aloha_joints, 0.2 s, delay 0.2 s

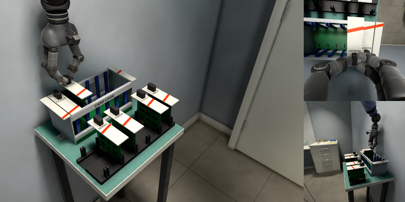R joints 114 7 -123 70 -66 35 69, 924 29 186, -2 6 -100, 7 100 6, 9, tips 0 -16 176, 15 15 178, -15 16 177. Torso joints 647. Camera 275 429 652, 46 -63 -62, -79 -62 4
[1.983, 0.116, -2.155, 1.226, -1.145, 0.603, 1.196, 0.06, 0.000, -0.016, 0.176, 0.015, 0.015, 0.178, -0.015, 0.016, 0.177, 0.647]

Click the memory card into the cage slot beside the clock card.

[1.941, 0.121, -2.151, 1.231, -1.125, 0.560, 1.205, 0.00, 0.000, 0.003, 0.167, 0.015, 0.000, 0.172, -0.015, 0.001, 0.172, 0.647]
